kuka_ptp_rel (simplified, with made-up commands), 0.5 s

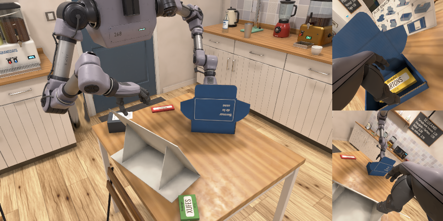R joints 3 27 137 86 -101 -43, 331 -159 362, -2 26 -97, -6 96 26, 70, tips 15 5 124, 24 89 125, 5 89 125, -15 89 122, -37 88 109. L joints -59 63 123 50 -18 -22, 208 369 148, 0 0 -100, -70 71 0, 84, tips 15 3 124, 25 -96 125, 5 -97 126, -15 -96 122, -38 -95 107. Torso joints 643. Base. Camera 1044 -534 810, -69 51 -51, 61 79 -4

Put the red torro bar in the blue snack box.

R: PTP_REL {A1 -0.18, A2 0.17, A3 0.12, A4 0.07, A5 0.15, A6 0.02}
R: GRIP(69.3)
L: PTP_REL {A1 -0.18, A2 -0.03, A3 0.02, A4 -0.13, A5 0.09, A6 0.06}
L: GRIP(84.2)
SET_base({forward -43.1, left -4.5, turn_left 4.81})
